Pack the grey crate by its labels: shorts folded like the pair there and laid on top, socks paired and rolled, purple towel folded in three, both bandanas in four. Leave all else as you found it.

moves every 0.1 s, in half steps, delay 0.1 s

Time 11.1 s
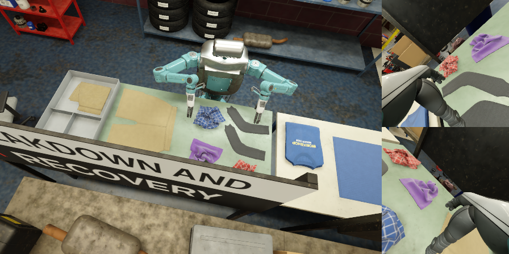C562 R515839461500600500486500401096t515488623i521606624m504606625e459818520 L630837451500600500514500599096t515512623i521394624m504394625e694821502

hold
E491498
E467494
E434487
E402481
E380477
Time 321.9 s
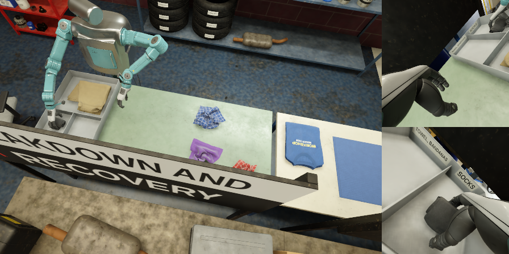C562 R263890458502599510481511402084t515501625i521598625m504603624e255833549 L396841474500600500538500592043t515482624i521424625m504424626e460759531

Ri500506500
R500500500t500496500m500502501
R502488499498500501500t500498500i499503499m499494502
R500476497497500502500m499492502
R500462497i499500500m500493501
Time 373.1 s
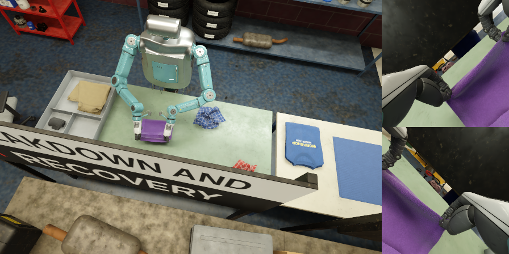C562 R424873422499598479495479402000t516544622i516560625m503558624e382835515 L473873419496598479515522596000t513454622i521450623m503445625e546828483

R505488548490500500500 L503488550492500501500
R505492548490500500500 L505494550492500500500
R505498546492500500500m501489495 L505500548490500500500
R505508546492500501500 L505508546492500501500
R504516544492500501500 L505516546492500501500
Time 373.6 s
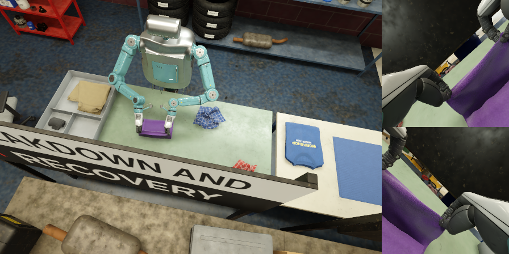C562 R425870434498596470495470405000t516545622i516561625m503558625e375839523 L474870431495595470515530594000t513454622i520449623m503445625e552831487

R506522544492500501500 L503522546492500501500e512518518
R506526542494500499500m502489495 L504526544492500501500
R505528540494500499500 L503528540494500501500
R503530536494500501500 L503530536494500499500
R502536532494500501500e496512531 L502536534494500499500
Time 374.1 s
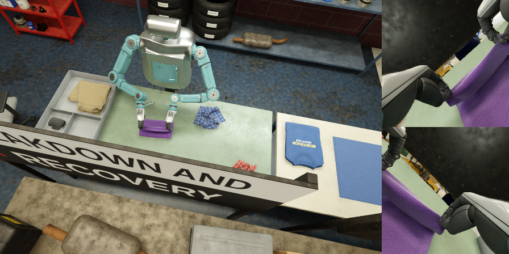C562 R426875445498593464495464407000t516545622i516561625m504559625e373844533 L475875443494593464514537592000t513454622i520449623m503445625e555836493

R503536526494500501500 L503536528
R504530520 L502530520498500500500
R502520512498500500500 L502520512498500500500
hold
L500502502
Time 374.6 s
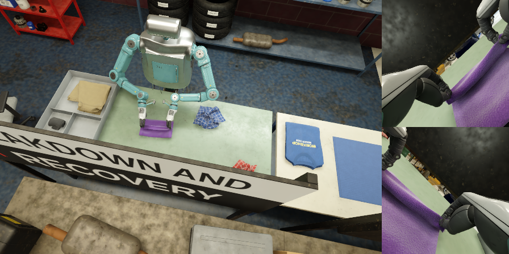C562 R427883451497592460495460408000t516545622i516561625m504559625e372847540 L476883449494592460514540590000t513454622i520449623m503445625e555841498

hold
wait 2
R500510508 L500510508
R499520516498498498500 L501520516498498502500
R500526520 L502526520498496502500
R499526518502500500500t503524487i503478491m501490495 L501524518502496500500t506474486m502512494
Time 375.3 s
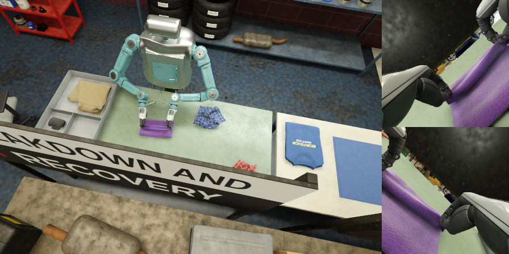C562 R427885452498591460496460409000t516545622i516561625m504559625e372848542 L476885451494591460514541590000t513454622i520449623m503445625e555842499

R500516508516502499500t502517492i504482494m501492497 L500516510516498497500t505481491i500512494m502509496e495498493
R500504500530500498500t502514494i504485495m501493497 L500506502529500494500t503497499i500501499m502502499e496484478
R499498496536500497500t500509497i503487496m500495498 L500498498536500495500t502511502i500491501m501496500
R500498500538500499500t497498500i500495498m500499499 L500498500538500495500t501511503i499494502m500498500
R500498502538500499500t497488502i500503500m500505500e503478453 L498498502540500495500t500518503i500489502m500493500
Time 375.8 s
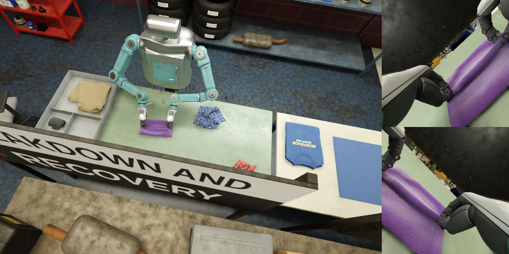C562 R427888455499597476495476403001t518544622i521560626m505558625e372846538 L476888454497597476513524596000t515455622i521446624m504443626e554841498

R500496502538500497500t497490502i501500500m500502500 L498496502538500495500t500511502i500493502m500497500
R500498502532500498500t497485501i501507500m500508500 L500496502532500496500t500509500i500487500m501492499
R501498504524500498500t499494500i500503500m500502500 L501498504524500498500t500500499i500493500m501498499
R501498506520500498500t500492500i500507500m500507500 L501498506520500496500t500503499i500489499m501494498
R501498506520500498500t500499500i500503500m500502500 L501498506520500496500t500502500i500492500m500498499
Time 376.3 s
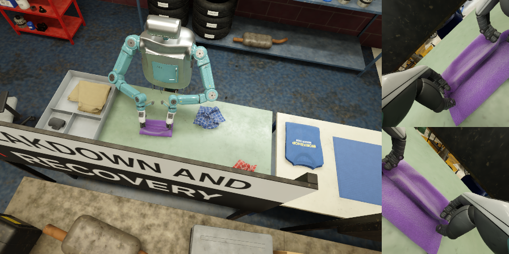C562 R427888457501600506495506400020t515529624i521564625m504564625e374842529 L476888456500600506513494599023t515472625i521435625m504432626e552838493

R501498504520500500500t500494500i500509500m500507500 L501498504520500496500t500507500i499487500m500493499
R501496504518500501500t500495500i500509500 L501498504518500499500t500506500m500495499
R500498512512500500500t500495500i500508500 L502498512512500500500i499491500
R500500520i500505500m500502500 L504500520i500495500e504496499
R500500524 L504500524m500502500
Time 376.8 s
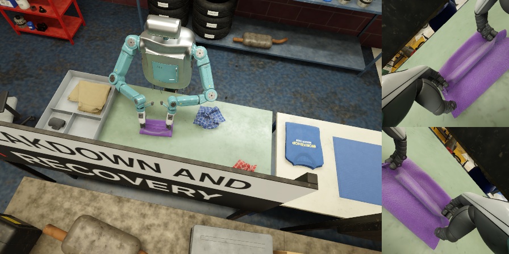C562 R427887459501598521495521402035t515522624i521575625m504572625e376840525 L476887458502598521513479597040t515478624i521423625m504423625e550836491

R500498524i499500500 L504500524i500499501m500504500
R502496524i499498500 L503498526i500501501m500505500
R500494524 L502494524i500502501m500506500
R500488522i500497500 L504486522i500502500m500506500
R502480520i501497500 L504480520i500502500
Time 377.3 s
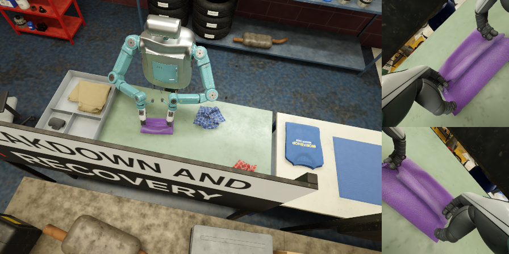C562 R427886466501598522495522402037t515521624i520575625m504572625e373841528 L477886465502598521513478597039t515479624i521424625m504425625e552837492

R503472516 L503474516i500502500
R501468514 L500468512m501502500
R500466510 L500464510i500502500
R499466506 L501466508
R499478504 L501478506
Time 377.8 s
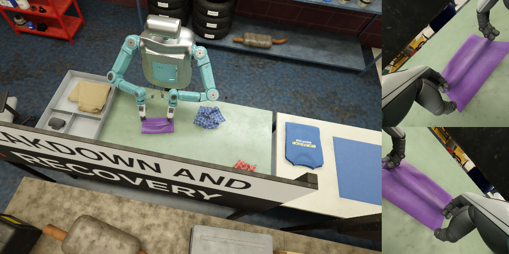C562 R428879470501598522495522402036t515521624i521572625m504572625e371840528 L478879469502598521513479597035t515479624i521427625m504429625e553836492

R500492502 Lm500499500
Li500501500
Lm500498500
hold
hold
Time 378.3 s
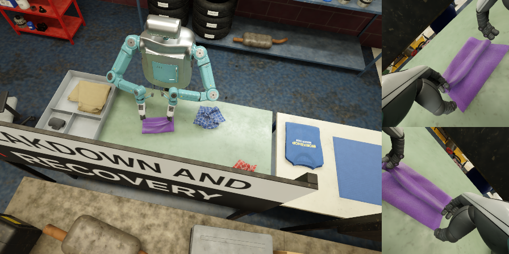C562 R428876471501598522495522403036t515521624i521572625m504572625e371839528 L478876469502598521513478597035t515479624i521427626m504429625e553835491

Lm500498501
Lt502499500i500498500
Lt523488499i500485500m499490503
Lt545468489i502462495m499469503
Lt549449472i504444481m500440491
Lt528438458i505448474m501438481
Lt497444458i503470481m501457479
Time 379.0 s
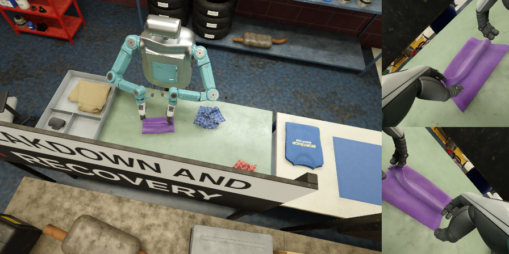C562 R428876471501598522495522403036t515521624i521572625m504572625e371839528 L478876469502598522513478597043t559452615i523391621m503396629e552835491

Lt485465474i501489491
Lt491487489i500498498m500495495
Lt496500502i501505505m500514510
Lt495509512i502515512m500569516
Lt486516517i503521515m501602482
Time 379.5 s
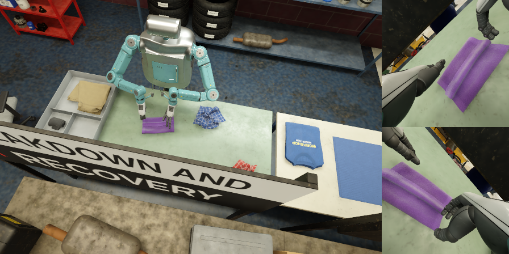C562 R428876471501598522495522403036t515521624i521572625m504572625e371839528 L478876469502598521513478597024t559398575i526362603m504356611e552835491

Lt478521517i502523514m501585446
Lt479513508
Lt488507503i500509504
Lt495503499
Lt500503500m500499494
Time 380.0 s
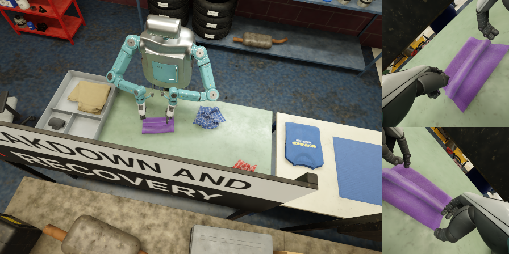C562 R428876471501598522495522403036t515521624i521572625m504572625e371839528 L478876469502598522513478597000t534419594i529389621m505461570e552835491

Lt500503501
Lt500514514i498500501m500501505
Lt495542530i495502502m500494534
Lt490569530i493503503m499469555
Lt486573516i494504502m498435550
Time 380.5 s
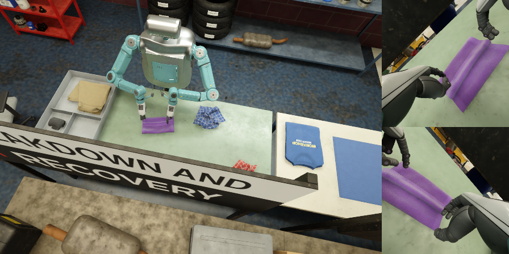C562 R428876471501598522495522403036t515521624i521572625m504572625e371839528 L478876469502598521513478597000t533434608i527390622m506462576e552835491

Lt486553501m499440527
Lt490530496
Lm500486499
hold
hold
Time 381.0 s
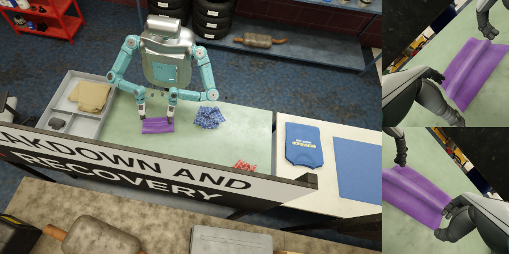C562 R428876471501598522495522403036t515521624i521572625m504572625e371839528 L478876469502598521513478597096t516510624i521394624m504396626e552835491

hold
R518500499496498499500t500498500i500501500m500502500e505498493 L508498499t500495501i500503501m500501500
R538500495492496500500t500497500i500503500m500503500 L518494497496500499500t500493501i500507501m500505500
R560498493488494500500t500494500i500506500m500506500 L530492496494502499500
R572500491484492501500t500497500i500503500m500503500 L538490495494502501500t500496501i500505501m500505500
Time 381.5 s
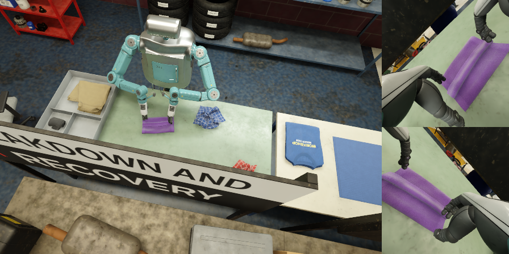C562 R433876470501598518497518402040t515519624i521574625m504575625e373839526 L480875469503598520513480597093t515507624i521400625m504397625e554835491

R572500491480492500500t500493500i500507500m500507500 L542486494494502501500i500502500m500505500
R565500490480492500500t500498500i500502500m500502500 L544486494492502501500t500493501i500504501m500501500e547478510
R555502492482490499500t500493500i500507500m500507500 L544484494492502501500t500498500i500501500m500502500
R544502494482490499500t500498500i500502500m500501500 L545484492492502501500t500497500i500502500m500502500
R528504497482492499500t500493500i500507500m500506500 L545484492492502500500t500487501i500510501m500507500
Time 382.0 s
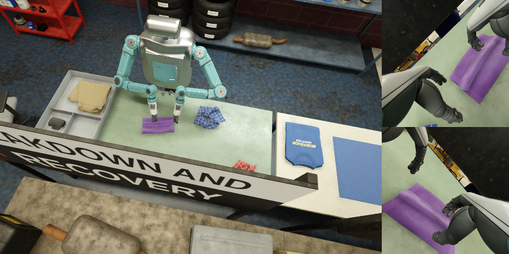C562 R450877467500600501505501400055t515512624i522582625m504582625e383843523 L491872467502599513515487598083t516501625i521404626m504401625e566830494

R516504497484494499500t500498500i500501500m500501500 L546482494492502500500t500497500i500503500m500504500
R507508497489496498500t500493500i500506500m500507500 L548480493492502501500t500499499i500502499m500505500
R501512496494498499500t501498500i500501500m500502500 L550478493490502502500t500502499i500500499m500505500
R499516496496500499500t501493500i500507500m500507500 L551476490490502502500t500499499i500503499m500505500
R500520498496500499500t500498500i500502500m500502500 L549476491490502502500t500494500i500507500m500507500
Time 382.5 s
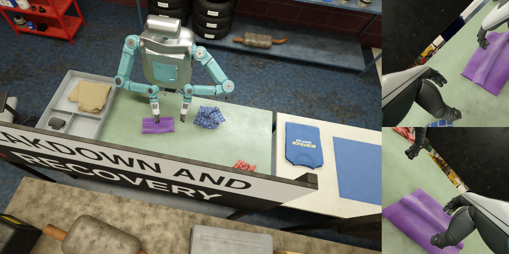C562 R453878465501600490509490401066t515506624i522587625m504588625e384845525 L504867465501600505517495598072t516496625i521410625m504409625e579823500

R500528498t500493500i500507500m500507500 L551476488492502501500t500496500
R500532498498500500500t500497500i499502500m500502500e499504506 L549478489t500493500i500506500m500507500
R500532498t500493500i499507500m500507500e501502504 L539482489498500500500t500496500i500505500
R500528498t500489499i500509500m500511500 L529488491t500496500i500505500m500505500
R500518500t500489499m500512500 L515494495t500496500i500505500m500505500
